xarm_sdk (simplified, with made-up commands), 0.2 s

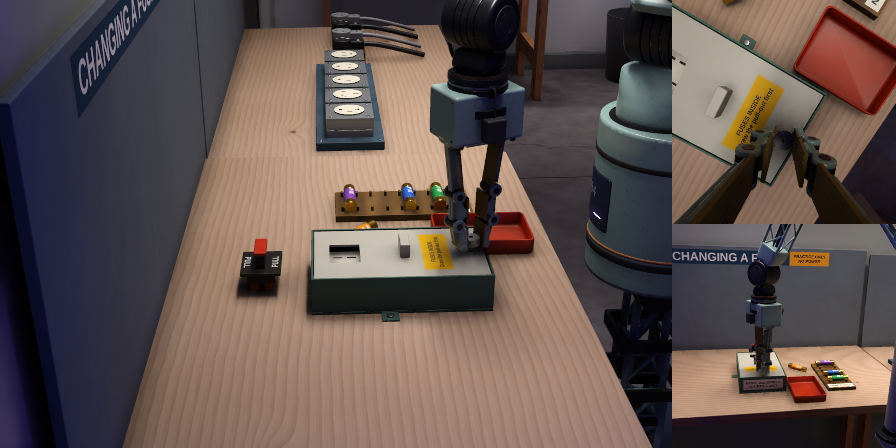R 477 460 94, 0 0 -100, -93 -37 0, 25. Camera 703 1812 756, -1 -90 -43, -100 2 -2
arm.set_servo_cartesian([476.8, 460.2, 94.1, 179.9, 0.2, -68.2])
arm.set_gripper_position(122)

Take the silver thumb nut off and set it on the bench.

arm.set_servo_cartesian([476.7, 460.2, 98.0, 180.1, -0.2, -47.7])
arm.set_gripper_position(2)
